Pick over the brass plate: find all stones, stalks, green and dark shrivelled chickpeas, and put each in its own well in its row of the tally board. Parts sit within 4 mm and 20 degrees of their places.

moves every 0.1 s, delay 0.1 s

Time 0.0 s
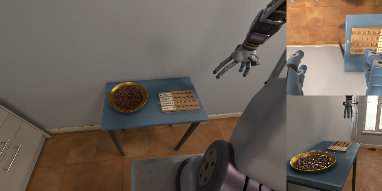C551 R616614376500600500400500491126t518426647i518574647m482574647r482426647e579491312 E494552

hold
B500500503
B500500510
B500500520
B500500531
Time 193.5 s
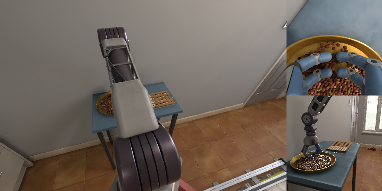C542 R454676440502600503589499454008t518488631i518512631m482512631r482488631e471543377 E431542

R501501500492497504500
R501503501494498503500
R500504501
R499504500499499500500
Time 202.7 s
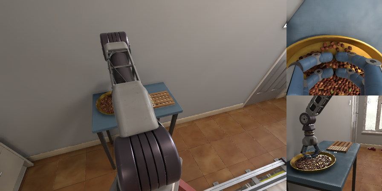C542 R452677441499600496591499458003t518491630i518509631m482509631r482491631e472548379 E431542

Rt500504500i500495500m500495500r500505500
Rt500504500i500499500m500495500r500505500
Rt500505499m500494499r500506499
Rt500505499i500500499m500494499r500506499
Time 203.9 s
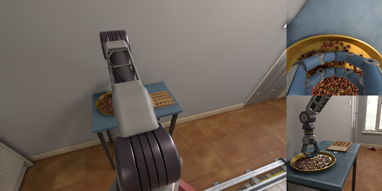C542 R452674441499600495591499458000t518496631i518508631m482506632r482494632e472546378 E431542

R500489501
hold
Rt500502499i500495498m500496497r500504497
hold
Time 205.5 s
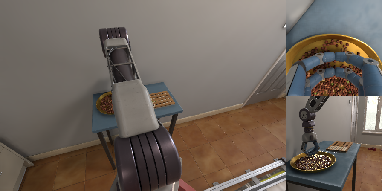C542 R452671441499600495591499458000t518495631i518507631m482506632r482494632e472543377 E431542

hold
hold
hold
hold
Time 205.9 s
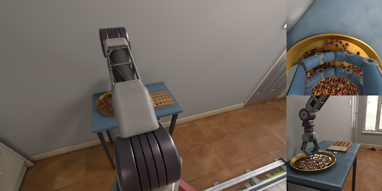C542 R452671441499600495591499458000t518495631i518507631m482506632r482494632e472543377 E431542

hold
hold
hold
hold
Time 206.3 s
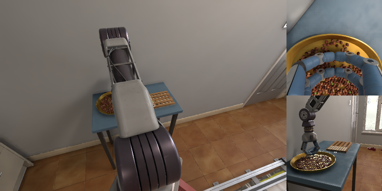C542 R452671441499600495591499458000t518495631i518507631m482506632r482494632e472543377 E431542

hold
hold
hold
R503497500500494500500
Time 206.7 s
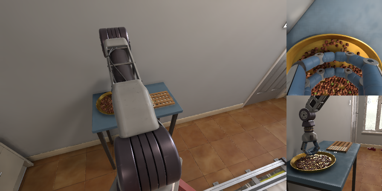C542 R452671441499600495591499458000t518495631i518507631m482506632r482494632e472543377 E431542

R508494501500488500500
R515493503499480500500
R520493504499472500500
R526495507500468500500
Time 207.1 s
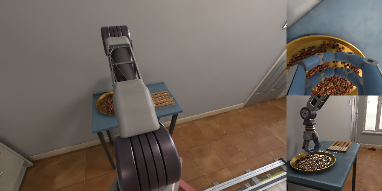C542 R457669442500600494598499480000t518495631i518507631m482506632r482494632e474542378 E431542

R531497509500468500500
R533500509499468500500
R533502510500468500500
R532505511500468500500
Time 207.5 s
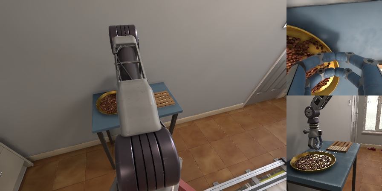C542 R469668445502600494597500523000t518495631i518507631m482506632r482494632e481541379 E431542

R530508511500468500500
R527512511500468500500
R523515510500469499500
R517515507500474499500
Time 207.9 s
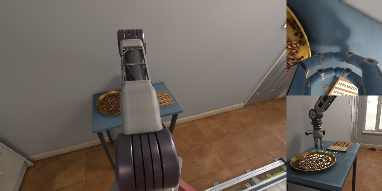C542 R483672450504600496571500570000t518495631i518507631m482506632r482494632e488546382 E431542

R510514505500479500500
R505509503500486500500
R502506501500493500500
hold
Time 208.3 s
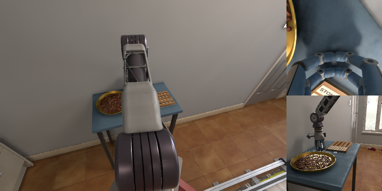C542 R487677452505600497549500587000t518495631i518507631m482506632r482494632e491551383 E431542

hold
hold
hold
hold
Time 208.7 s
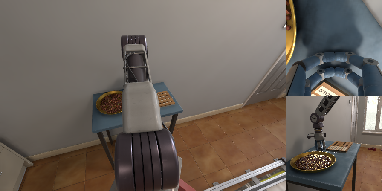C542 R487677452505600497549500587000t518495631i518507631m482506632r482494632e491552383 E431542

R500501500501499500500
R500502500
hold
R500501501
